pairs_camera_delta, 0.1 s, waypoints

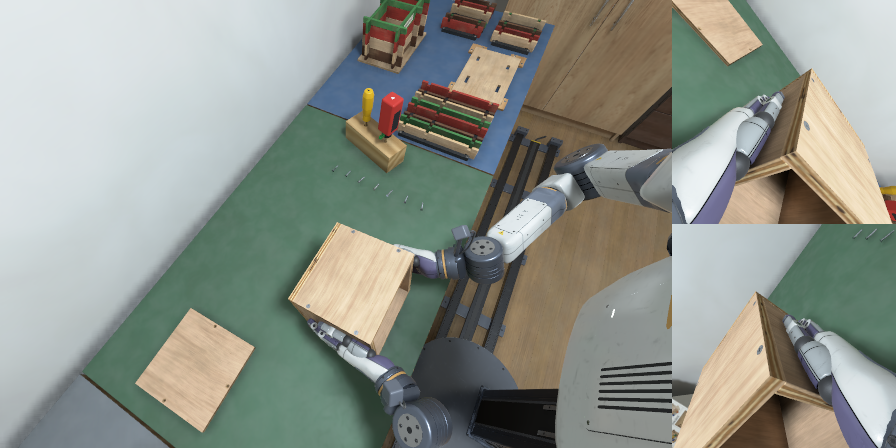R 77 119 662, -81 59 -8, -46 -54 71, 30, tips 56 104 74, 27 144 96, 4 154 102, -17 145 97, -40 124 84. L 44 171 635, 6 -78 62, 92 -20 -34, 29, tips 54 -104 74, 27 -143 97, 4 -154 102, -17 -145 97, -40 -123 86. Base. Camera 773, -3 -47 -88

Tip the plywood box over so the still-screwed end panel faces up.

R: position x=-2 y=+16 z=+5 rotation rx=+3.6 ry=-5.0 rz=+2.0 grip=-1 thumb thumb_x=+3 thumb_y=-2 thumb_z=+1 index index_x=-1 index_y=-1 index_z=+1 middle middle_x=+1 middle_y=+0 middle_z=-2 ring ring_x=+0 ring_y=-2 ring_z=+2 little little_x=+0 little_y=-1 little_z=+0 | L: position x=+10 y=-2 z=+14 rotation rx=+2.3 ry=-5.2 rz=+2.7 grip=+1 thumb thumb_x=+5 thumb_y=+3 thumb_z=+1 index index_x=+0 index_y=+1 index_z=+2 middle middle_x=+0 middle_y=+1 middle_z=+1 ring ring_x=-1 ring_y=+1 ring_z=+2 little little_x=+0 little_y=+2 little_z=+2 | base forward=+0 left=+0 turn_left=+0.0
